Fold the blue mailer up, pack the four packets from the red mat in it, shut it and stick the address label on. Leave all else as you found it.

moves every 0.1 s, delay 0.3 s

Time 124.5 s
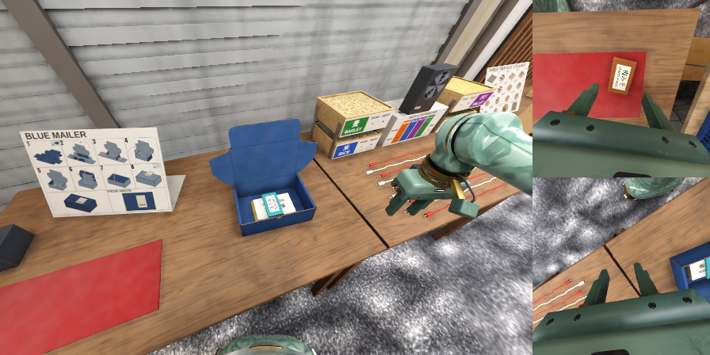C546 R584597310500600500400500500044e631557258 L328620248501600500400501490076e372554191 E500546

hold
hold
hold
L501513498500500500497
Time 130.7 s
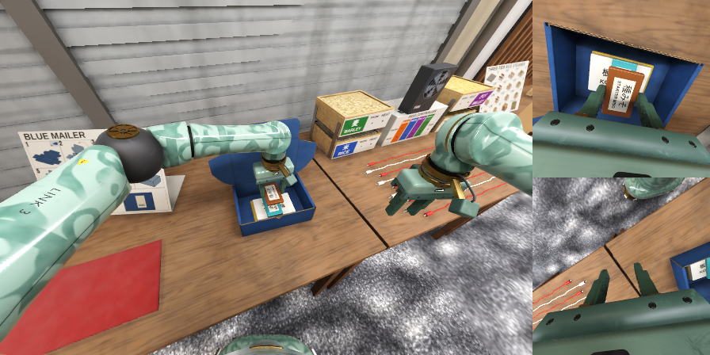C546 R584597310499600500400499500044e630557257 L504621344500600500403500474055e445550306 E500546

L500513500
L500508499
L500504499
L499502500500500500514
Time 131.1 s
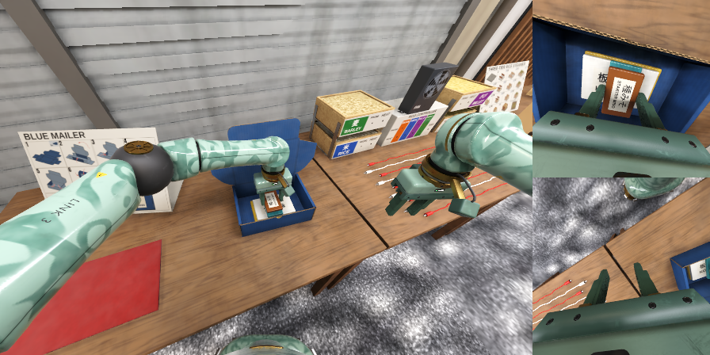C546 R584597310499600500400499500044e630557257 L504630344500600500403500474055e447555305 E500546

L499502500
hold
hold
L500499499
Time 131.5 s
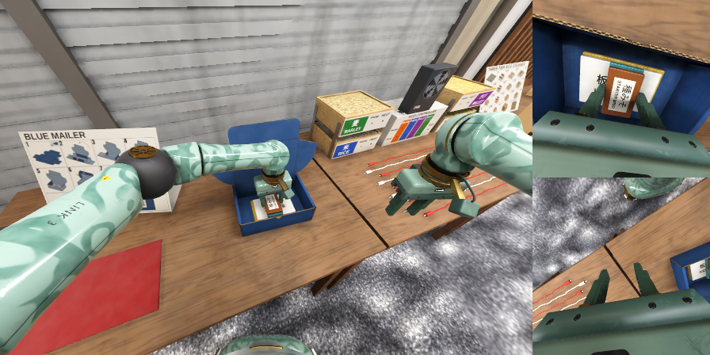C546 R584597310499600500400499500044e630557258 L504632344500600500403499474069e447556305 E500546

hold
hold
R500499500 L500499500
R500493499e502486499 L500493500e498500497
R500485499e503471497 L500484499e498498494
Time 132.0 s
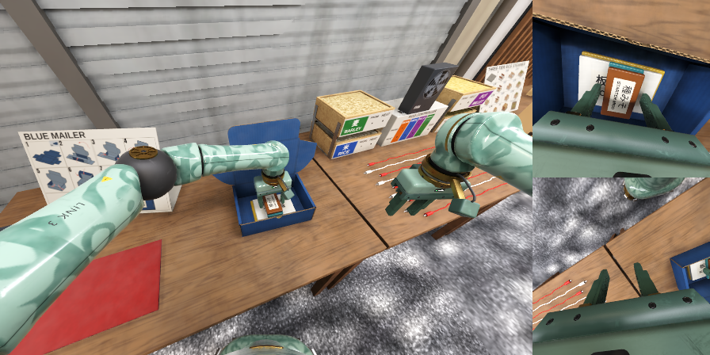C546 R584597310499600500400499500044e630557257 L504632344500600500403500474069e447556305 E500546

R500477499e502466497 L500477499501500499500e499495491
R500474498e500467498 L500474499e501492490
R499476499e499469498 L500476499500500500500e504491490
R500481500e499472498 L500482499e507493489
